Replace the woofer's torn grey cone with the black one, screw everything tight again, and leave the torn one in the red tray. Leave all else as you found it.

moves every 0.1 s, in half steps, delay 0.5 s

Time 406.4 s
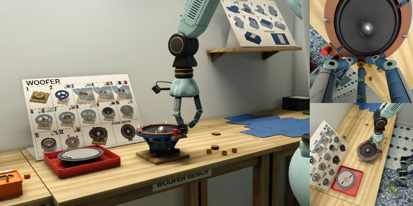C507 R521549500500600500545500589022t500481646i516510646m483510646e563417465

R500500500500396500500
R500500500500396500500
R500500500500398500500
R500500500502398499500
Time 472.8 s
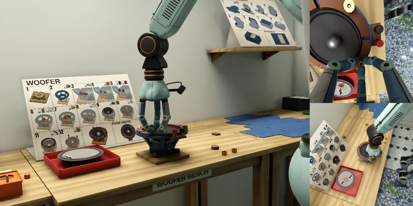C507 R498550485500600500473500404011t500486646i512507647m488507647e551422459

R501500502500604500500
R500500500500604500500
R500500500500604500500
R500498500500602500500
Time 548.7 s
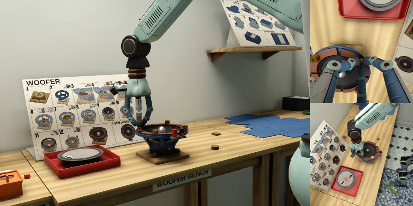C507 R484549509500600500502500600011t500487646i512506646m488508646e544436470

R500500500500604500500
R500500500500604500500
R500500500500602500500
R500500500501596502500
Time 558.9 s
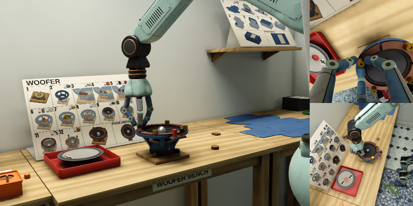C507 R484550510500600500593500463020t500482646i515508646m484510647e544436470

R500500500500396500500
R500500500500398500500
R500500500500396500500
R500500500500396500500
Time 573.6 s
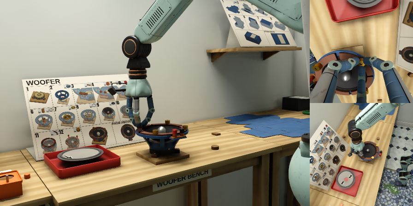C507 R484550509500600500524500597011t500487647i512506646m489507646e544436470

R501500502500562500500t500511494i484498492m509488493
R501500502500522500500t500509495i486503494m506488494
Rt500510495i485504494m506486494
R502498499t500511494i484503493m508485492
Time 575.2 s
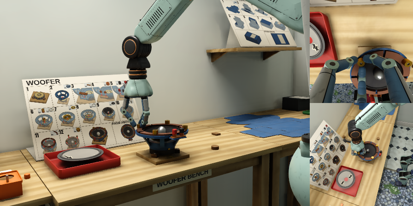C507 R484550509500600500600500500024t500479647i518505645m484511646e544436470

R502460499
R504436500
R509414499
R522404498
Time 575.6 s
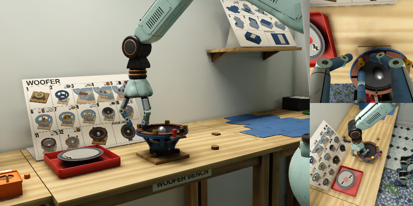C507 R484550509500600500600500500045t500469647i527514646m474515646e544436470

R536406497
R547408496
R553416495
R549430495
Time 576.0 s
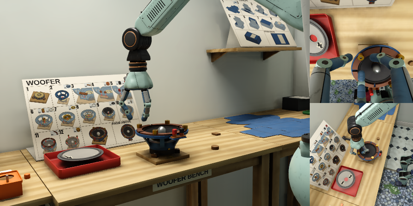C507 R485541509500600500600500500045t500469647i527515646m474515646e547432468

R538444497
R522470498
R507492500
hold
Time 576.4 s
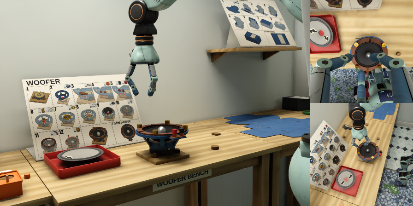C507 R492520509499600500600501500045t500469647i527515646m474515646e557420463

hold
R500500500
hold
hold
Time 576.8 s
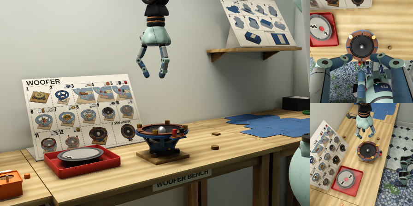C507 R500508508499600500600501500045t500469647i527515646m474515646e566413459

hold
hold
hold
hold
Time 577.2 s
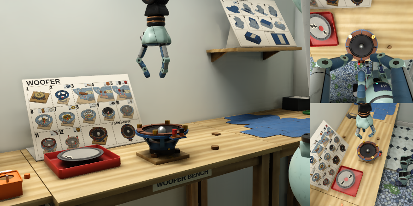C507 R500508508500600500600500500045t500469647i527515646m474515646e565413459

hold
hold
hold
hold
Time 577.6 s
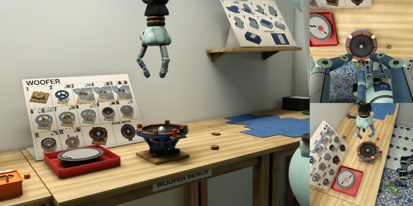C507 R500508508500600500600500500045t500469647i527515646m474515646e565413459

hold
hold
hold
hold
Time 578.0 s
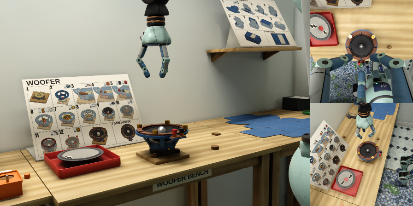C507 R500508508500600500600500500045t500469647i527515646m474515646e565413459

done
